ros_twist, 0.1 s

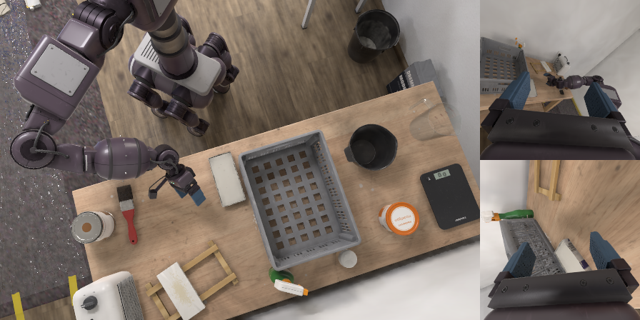R 473 -545 1004, 67 -42 -61, -69 -5 -72, 94. L 446 -13 1437, 26 -96 -7, -87 -27 41, 94. Camera 633 -509 2096, -6 14 -99, 89 46 1

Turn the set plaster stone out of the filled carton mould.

right_twist: {linear: {x: -0.026, y: 0.222, z: -0.049}, angular: {x: 0.41, y: -0.04, z: -0.53}}
right_gripper: {position: 0.094}
left_twist: {linear: {x: 0.000, y: 0.000, z: 0.000}, angular: {x: 0.00, y: 0.00, z: 0.00}}
left_gripper: {position: 0.094}
